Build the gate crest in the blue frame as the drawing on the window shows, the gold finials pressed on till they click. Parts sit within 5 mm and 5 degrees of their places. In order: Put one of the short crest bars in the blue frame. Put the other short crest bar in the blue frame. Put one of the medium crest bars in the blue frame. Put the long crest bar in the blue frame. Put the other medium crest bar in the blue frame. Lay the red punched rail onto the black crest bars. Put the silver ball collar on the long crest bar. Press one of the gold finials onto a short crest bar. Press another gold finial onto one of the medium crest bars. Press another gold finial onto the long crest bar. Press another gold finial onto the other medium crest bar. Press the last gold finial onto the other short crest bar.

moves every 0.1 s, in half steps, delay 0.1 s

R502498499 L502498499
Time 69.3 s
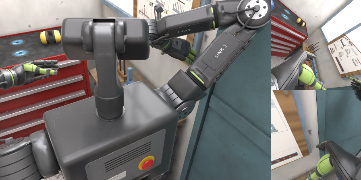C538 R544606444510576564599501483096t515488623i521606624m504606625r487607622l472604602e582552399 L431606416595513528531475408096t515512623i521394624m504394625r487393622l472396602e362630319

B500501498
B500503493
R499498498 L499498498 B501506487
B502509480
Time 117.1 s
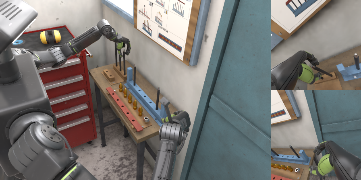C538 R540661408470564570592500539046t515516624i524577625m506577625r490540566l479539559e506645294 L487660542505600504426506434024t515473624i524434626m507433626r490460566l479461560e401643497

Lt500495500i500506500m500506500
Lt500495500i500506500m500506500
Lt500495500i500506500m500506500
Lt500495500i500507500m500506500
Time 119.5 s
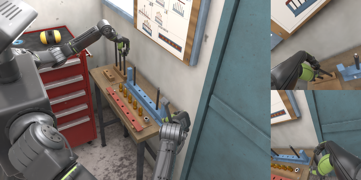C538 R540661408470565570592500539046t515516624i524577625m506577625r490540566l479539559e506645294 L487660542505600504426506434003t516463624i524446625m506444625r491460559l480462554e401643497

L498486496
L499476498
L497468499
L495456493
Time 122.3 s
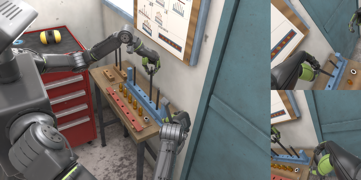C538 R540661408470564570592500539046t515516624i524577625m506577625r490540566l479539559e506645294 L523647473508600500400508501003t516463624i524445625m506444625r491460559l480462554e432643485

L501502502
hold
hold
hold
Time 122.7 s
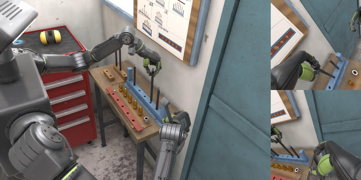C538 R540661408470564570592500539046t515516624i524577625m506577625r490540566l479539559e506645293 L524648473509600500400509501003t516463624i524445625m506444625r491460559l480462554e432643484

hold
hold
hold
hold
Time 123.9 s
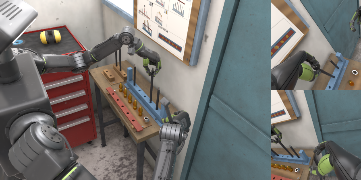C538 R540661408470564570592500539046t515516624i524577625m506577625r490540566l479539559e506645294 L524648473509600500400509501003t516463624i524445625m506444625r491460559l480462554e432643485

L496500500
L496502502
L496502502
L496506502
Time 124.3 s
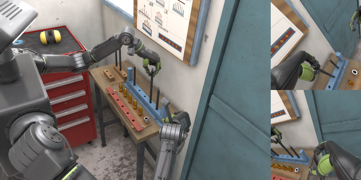C538 R540661408470564570592500539046t515516624i524577625m506577625r490540566l479539559e506645294 L524649473509600500400509501003t516463624i524445625m506444625r491460559l480462554e431644485

L496508500
L496506500
L496506500
L496504502
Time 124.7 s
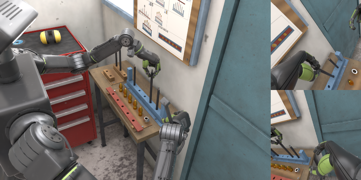C538 R540661408470564570592500539046t515516624i524577625m506577625r490540566l479539559e506645294 L523651473509600500400509501003t516463624i524445625m506444625r491460559l480462554e430645485

L498502501
hold
L497498499
hold
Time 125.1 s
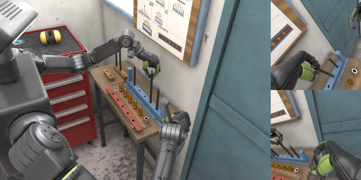C538 R540661408470564570592500539046t515516624i524577625m506577625r490540566l479539559e506645294 L523652473509600500400509501003t516463624i524445625m506444625r491460559l480462554e430645484

hold
L499506498
L502516495
L502520495
L499520498
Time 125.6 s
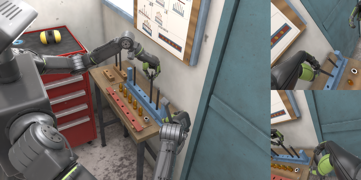C538 R540661408470564570592500539046t515516624i524577625m506577625r490540566l479539559e506645294 L524655473509600500400509501003t516463624i524445625m506444625r491460559l480462554e430647484

L498520501
L496520502
L496510500
hold
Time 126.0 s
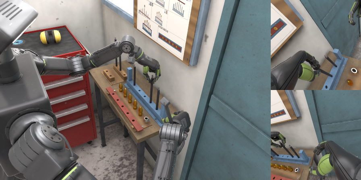C538 R540661408470564570592500539046t515516624i524577625m506577625r490540566l479539559e506645294 L524660473509600500400509501003t516463624i524445625m506445625r491460559l480462554e428649483

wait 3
Lt500495498i499502499m500503498l499500500
Lt500498500i500501500m500501500l499500500
L498496501t500501500i500499500m500499500l501500500
Lt500503500i500497500m500497500l501500500
L497496499t500505500i500495500m500495500
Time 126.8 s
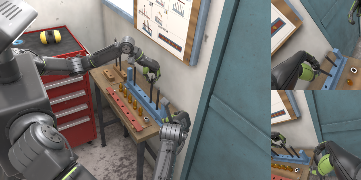C538 R540661408470564570592500539046t515516624i524577625m506577625r490540566l479539559e506645294 L524659473509600500400509501006t516464624i524444626m506443625r490460559l479462554e429649483

Lt500510500i501488500m500489500r500500503l500500503
Lt500507500i500491500m500492500r500500504
Lt500503500r500501503
L498494501i499499500r500500502l500500501
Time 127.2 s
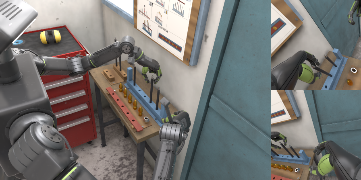C538 R540661408470564570592500539046t515516624i524577625m506577625r490540566l479539559e506645294 L524659473509600500400509501024t516473624i525434625m506434625r491460562l479462557e429649483

L498472501r500500502l500500501
L498448501
L492430508500498500500t499500500r500500502l500499501
L485428521500492500500l500499501
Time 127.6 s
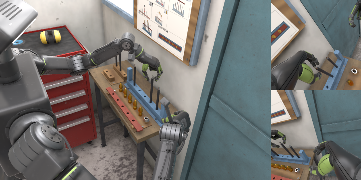C538 R540661408470564570592500539046t515516624i524577625m506577625r490540566l479539559e506645294 L524652473509600500400509501024t516472624i524433625m506433625r491460564l479462558e431644485

L471448549500482500500
L457470574498474501500r499499501l500500501
L449480586498472501500l500500501
L447484587500472500500
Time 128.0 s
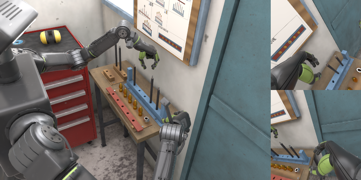C538 R540661408470564570592500539046t515516624i524577625m506577625r490540566l479539559e506645294 L516642487508600501402508484024t515472624i524433625m506433625r490460566l478461559e426640490

L450484588500470500500
L451484585501470502500
L449484586501470502500
L449482586500470500500
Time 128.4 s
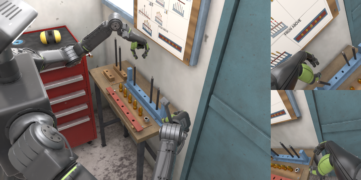C538 R540661408470564570592500539046t515516624i524577625m506577625r490540566l479539559e506645294 L507639504508600502407508464024t515472624i524433625m506433625r490460566l478461559e418638495

L449484586498470501500
L450484583499470503500
L450486583501470502500
L451488585502472499500
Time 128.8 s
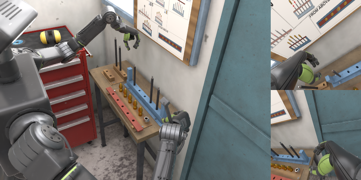C538 R540661408470564570592500539046t515516624i524577625m506577625r490540566l479539559e506645294 L496636524506600502417506444024t515472624i524433625m506433625r490460566l478461559e411634498

L451492585500480500500
L449496586501490502500
L448500584
L448504584502498499500
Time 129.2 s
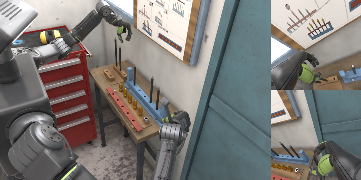C538 R540661408470564570592500539046t515516624i524577625m506577625r490540566l479539559e506645294 L485635543505600503425506434024t515472624i524433625m506433625r490460566l478461559e406631500

L449506586
L452506583
L457506570
L466504553
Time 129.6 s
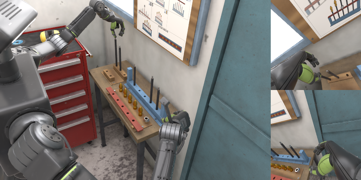C538 R540661408470565570592500539046t515516624i524577625m506577625r490540566l479539559e506645294 L474638564506600503425506434024t515472624i524433625m506433625r490460566l478461559e403627502

L480500530
hold
hold
hold
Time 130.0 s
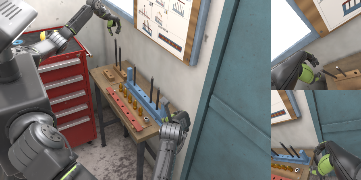C538 R540661408470565570592500539046t515516624i524577625m506577625r490540566l479539559e506645294 L472638568506600503425507434024t515472624i524433625m506433625r490460566l478461559e404625502

hold
hold
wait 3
L500496496
hold
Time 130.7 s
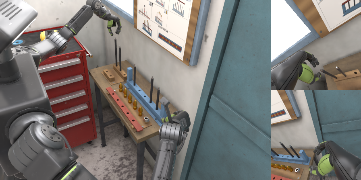C538 R540661408470565570592500539046t515516624i524577625m506577625r490540566l479539559e506645294 L472638568506600504425507434024t515472624i524433625m506433625r490460566l478461559e403626502

hold
hold
L500514496
L502532495500502500500
L501542497
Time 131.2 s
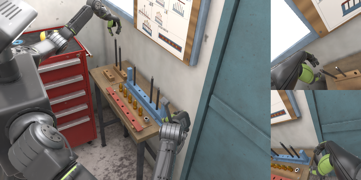C538 R540661408470565570592500539046t515516624i524577625m506577625r490540566l479539559e506645294 L472641567505600503425506434024t515472624i524433625m506433625r490460566l478461559e403628502

L499542498
L499540498
L497536497e488514498
L498522496
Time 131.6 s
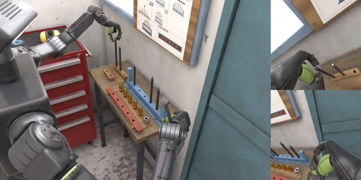C538 R540661408470565570592500539046t515516624i524577625m506577625r490540566l479539559e506645294 L472650568506600503425507434024t515472624i524433625m506433625r490460566l478461559e400632501

hold
hold
hold
Lt500495500i500505500m500505500
hold
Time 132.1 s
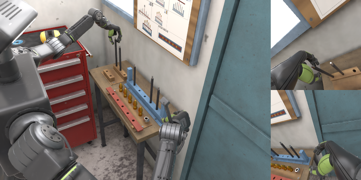C538 R540661408470565570592500539046t515516624i524577625m506577625r490540566l479539559e506645294 L472652568506600503425507434022t515472624i524435626m506434625r490460566l478461559e400632501

Lt500495500i500506500m500505500
Lt500496500i500506500m500505500
Lt500496500i500506500m500505500
Lt500496500i500506500m500505500
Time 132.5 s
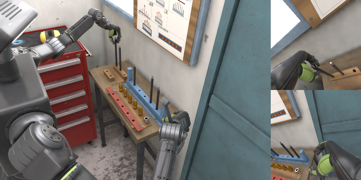C538 R540661408470565570592500539046t515516624i524577625m506577625r490540566l479539559e506645294 L472652568506600503425507434009t515465624i524442626m506441625r490460566l478461559e400632501

Lt500496500i500506500m500505500
Lt500499500i500504500m500501500
Lt501495498i499502498m500502498r500500499
Lt501490496i498503498m500504497r500500497l501499498
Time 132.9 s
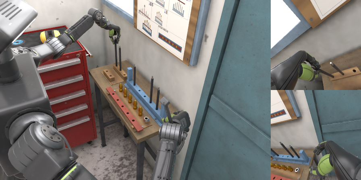C538 R540661408470565570592500539046t515516624i524577625m506577625r490540566l479539559e506645294 L472652567506600503425506434005t515464624i524446625m506443625r490460565l478461559e400632501

Lt501489496
Lt501493498i499503499m499503499r500500497l501499497
Lr500500497
Ll500500498
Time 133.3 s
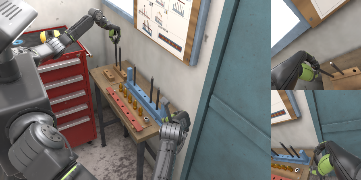C538 R540661408470565570592500539046t515516624i524577625m506577625r490540566l479539559e506645294 L472652568506600503425507434004t515463624i524445626m506443625r490460562l479460556e400632501

Li499504498m500504498r500500497l500500498
hold
Lt500493498r500499497l500499498
Ll501501499
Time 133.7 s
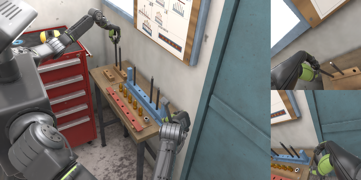C538 R540661408470565570592500539046t515516624i524577625m506577625r490540566l479539559e506645294 L472652568506600503425506434004t515463624i523446625m506444625r490459559l478460553e400632501

hold
hold
Lt501493498
Ll501501501
Li500503499
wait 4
L499492498
L499486498
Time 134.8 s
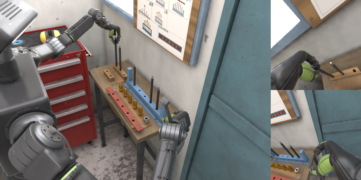C538 R540661408470565570592500539046t515516624i524577625m506577625r490540566l479539559e506645294 L472652568506600503425506434003t515463624i524446625m506444625r490459558l479462554e400632501

L498474496
L498464494
L495454493
L493446488
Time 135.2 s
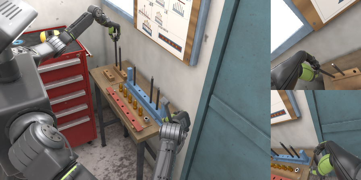C538 R540661408470565570592500539046t515516624i524577625m506577625r490540566l479539559e506645294 L472646567506600503425507434003t515463624i524446625m506444625r490459558l479462554e401629502

L488444477
L485446465
L486452450500506500500
L490462435500512500500
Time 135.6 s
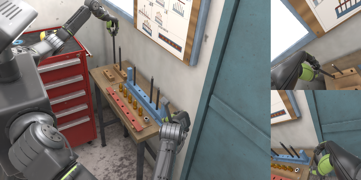C538 R540661408470565570592500539046t515516624i524577625m506577625r490540566l479539559e506645294 L469635561506600504424507436003t515463624i524446625m506444625r490459558l479462554e397628502

L501474419500520500500
L513482410500526500500
L527488402500528500500
L537492400500526500500
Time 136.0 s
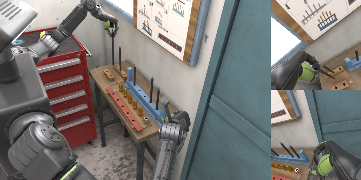C538 R540661408470565570592500539046t515516624i524577625m506577625r490540566l479539559e506645294 L471631542507600504414508450003t515463624i524446625m506444625r490459558l479462554e393631502

L545496399497526499500
L549498399497528499500
L552498401500528500500
L553496402499528498500
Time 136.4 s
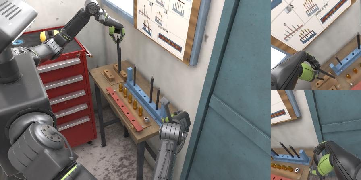C538 R540661408470565570592500539046t515516624i524577625m506577625r490540566l479539559e506645294 L482631521508600502406508468003t515463624i524446625m506444625r490459558l479462554e399634500

L551496403499526498500
L551496403499526498500
L553498409499528498500
L555502414499526498500
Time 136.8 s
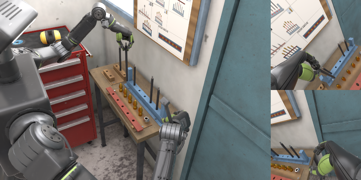C538 R540661408470564570592500539046t515516624i524577625m506577625r490540566l479539559e506645294 L494631500509600501401509488003t515463624i524446625m506444625r490459558l479462554e410636498

L557506429502518499500
L559510443502512499500
L557514459
L554518473
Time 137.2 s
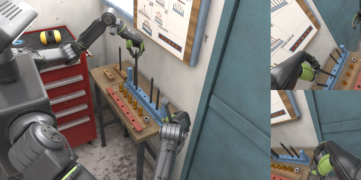C538 R540661408470564570592500539046t515516624i524577625m506577625r490540566l479539559e506645294 L507634487509600501400509498003t515463624i524446625m506444625r490459558l479462554e421637493

L544520486
L535520496499500498500
L522516502
L512512502
